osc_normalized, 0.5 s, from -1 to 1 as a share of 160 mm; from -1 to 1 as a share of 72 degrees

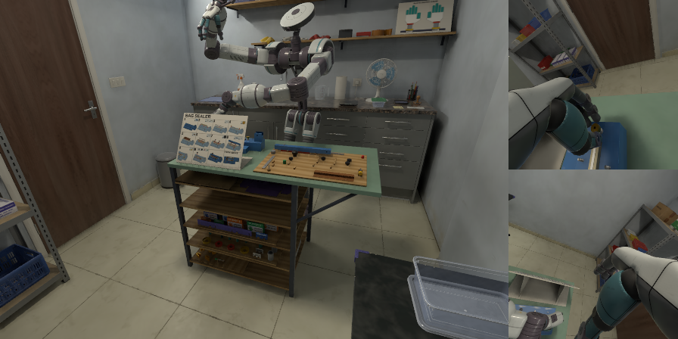R 650 -220 1495, 0 0 -100, 100 0 0, 119, tips 21 -14 152, 30 130 154, 6 130 155. L 694 -235 916, -1 1 -100, -78 62 1, 19, tips 21 -39 153, 34 -77 155, 9 -78 154. Base. Camera 1834 1043 1395, -70 -58 -41, -63 78 -4

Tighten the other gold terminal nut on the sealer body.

[0.000, 0.000, 0.000, 0.000, 0.000, 0.000, -1.00, 0.000, 0.000, 0.000, 0.000, 0.000, 0.000, 0.000, 0.000, 0.000, -0.014, -0.009, 0.001, -0.005, -0.006, 0.741, 0.69, 0.000, 0.000, 0.000, 0.000, 0.000, 0.000, 0.000, 0.000, 0.000, 0.000, 0.000, 0.000]
